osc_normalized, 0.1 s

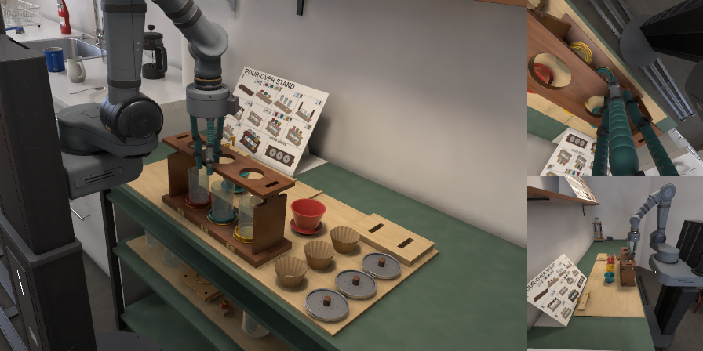R 271 -175 988, 0 0 -100, -100 -1 0, 32. Base. Camera -358 -1012 1500, 62 63 -46, 73 -68 5

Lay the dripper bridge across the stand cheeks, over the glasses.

[-0.002, 0.000, -0.015, 0.000, 0.000, 0.000, 1.00, 0.000, 0.000, 0.000]
